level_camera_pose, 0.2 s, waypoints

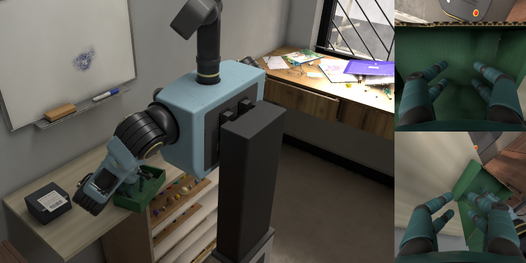R -196 892 1234, -23 93 -30, 20 -26 -94, 23, tips 19 -19 131, 19 20 131, -19 20 131, -19 -20 131. L -258 997 1082, -4 100 2, -38 0 -92, 45, tips 18 31 131, 19 -30 131, -19 -30 131, -19 30 131. Base. Camera 1865, 0 55 84, 100 0 0
R451723558477593470520474406023t500500500i500500500m500500500r500500500 L436749521496600502462500408045t500500500i500500500m500500500r500500500 B500500500

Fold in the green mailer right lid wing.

R452721564482593468538477410023 L435747520495600502461500408040t500498500i500503501
